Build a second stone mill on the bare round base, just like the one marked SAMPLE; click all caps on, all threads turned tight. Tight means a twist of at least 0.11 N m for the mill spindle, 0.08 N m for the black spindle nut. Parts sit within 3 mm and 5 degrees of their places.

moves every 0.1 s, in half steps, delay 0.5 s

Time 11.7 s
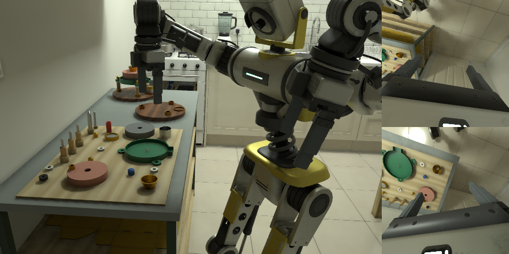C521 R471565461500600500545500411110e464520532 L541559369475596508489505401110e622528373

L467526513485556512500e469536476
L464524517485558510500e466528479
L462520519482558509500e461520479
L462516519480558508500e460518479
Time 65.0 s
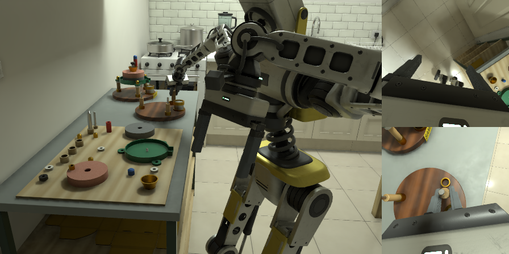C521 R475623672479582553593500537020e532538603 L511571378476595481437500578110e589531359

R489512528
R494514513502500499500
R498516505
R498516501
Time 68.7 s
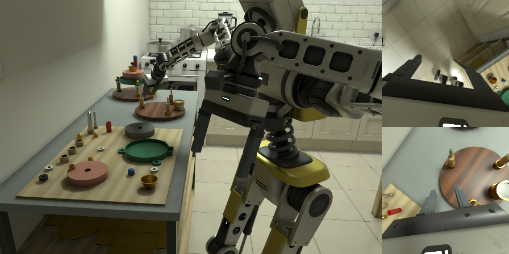C521 R445613631460582542572500569043e529532602 L511571378476595481437500578110e589531359

R449512398498476501500
R449510398500478500500
R450510400500478500500
R451512399500478500500
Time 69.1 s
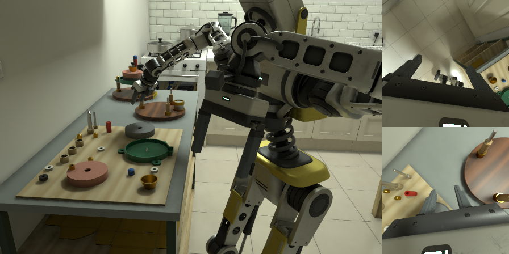C521 R433616609454582535560499580043e522535602 L511571378476595481437500578110e589531359

R450512400501478502500
R449512398500478500500
R451510399500478500500
R451510399498478501500
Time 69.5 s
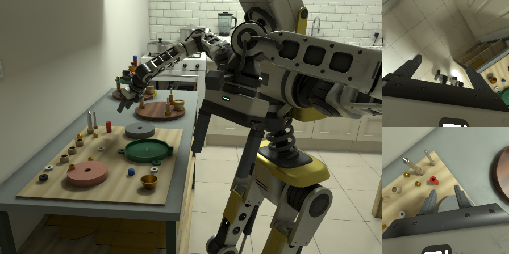C521 R422618587449582526545500589043e511542601 L511571378476595481437500578110e589531359

R451512399498478501500
R451512399500478500500
R451510397501478502500e441532444
R451510399501478502500
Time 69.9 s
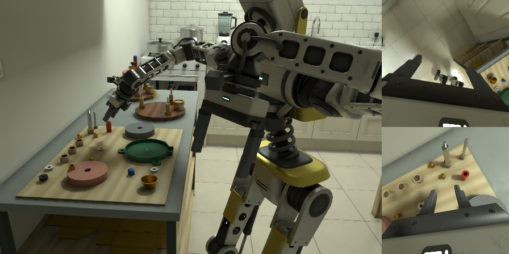C521 R411621564446582517529499596043e497551596 L511571378476595481437500578110e589531359

R451510399500478500500
R451512399500478500500
R451512399498478501500
R454514400498478501500
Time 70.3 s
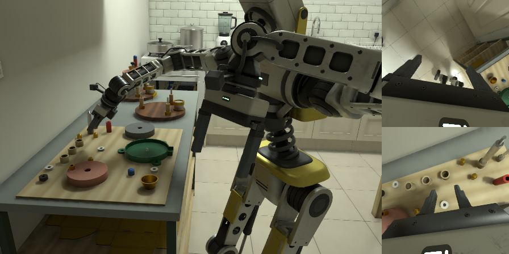C521 R400623542444582508513500599043e485560587 L511571378476595481437500578110e589531359

R456518405500480500500
R464520424501484502500
R474518446499488503500
R486514471
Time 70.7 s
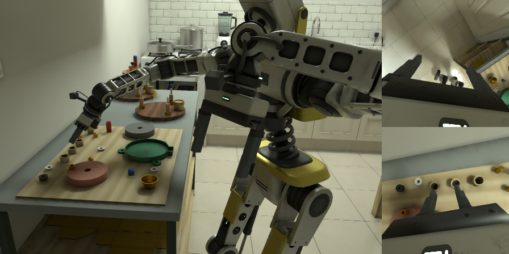C521 R389626520443582498496499600043e473567572 L511571378476595481437500578110e589531359

R493512488500496500500
R497508497
R499504498500500500500
hold
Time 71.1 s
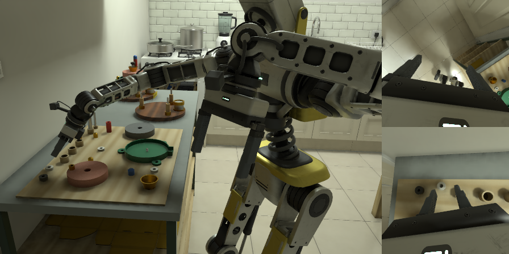C521 R380630501444582490483499598043e465571555 L511571378476595481437500578110e589531359

R501500502
R498502501
R487510499
R475522497
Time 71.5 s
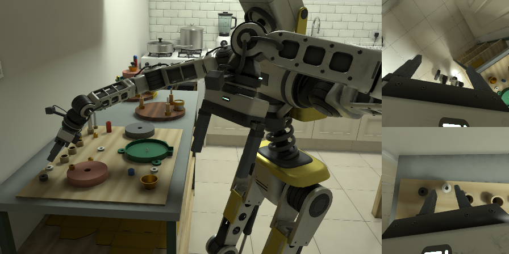C521 R378632499444582489480500598043e464573550 L511571378476595481437500578110e589531359

R477536496
R488542498
R496534500
R498522501
R500510500
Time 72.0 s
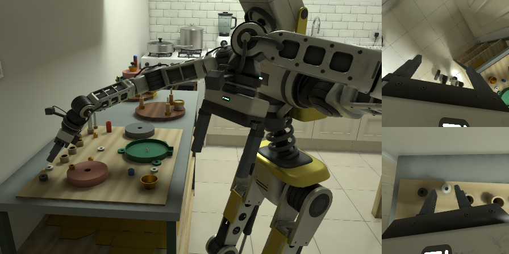C521 R376633498444582489480500598043e463574547 L511571378476595481437500578110e589531359

hold
hold
R500500500500500500460
R500500500498500501460
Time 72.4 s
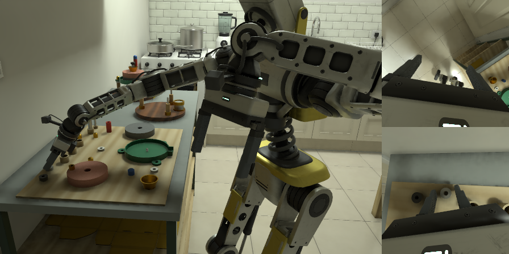C521 R374641498444582489480500598043e463577542 L511571378476595481437500578110e589531359

R500500500498500501460
R498500501500500500500
hold
hold
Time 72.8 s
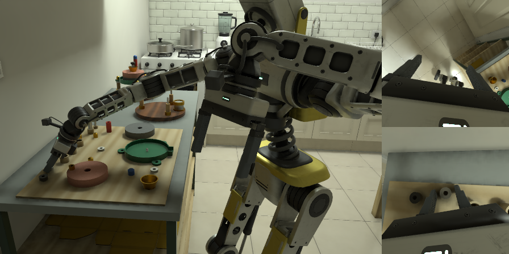C521 R374642498444582489480500598043e463577542 L511571378476595481437500578110e589531359

hold
hold
hold
R501480504
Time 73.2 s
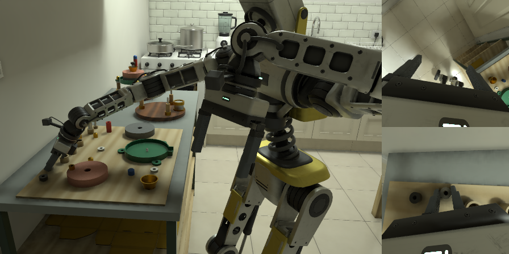C521 R374642498444582488480500598026e463577542 L511571378476595481437500578110e589531359

R504460509500502500500
R511446528500506500500
R519444548500510500500
R527450573500514500500
R533460590499518498500e526466587
R537472599499520498500
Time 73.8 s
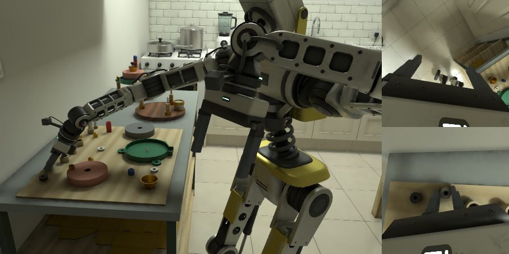C521 R374640498444582488480500598026e463577543 L511571378476595481437500578110e589531359

R538480601500522500500
R539486603502522499500
R539486603499520498500
R539488603499520498500
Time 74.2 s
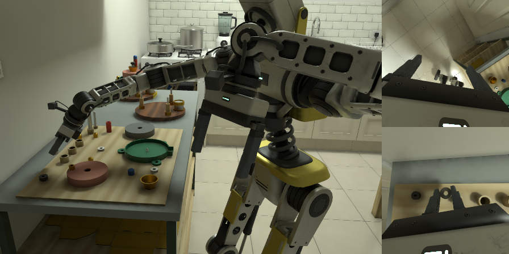C521 R379628511442581494489500599026e467569561 L511571378476595481437500578110e589531359

R539488603500522500500
R540488602500522500500
R540486602500520500500
R540488602500520500500
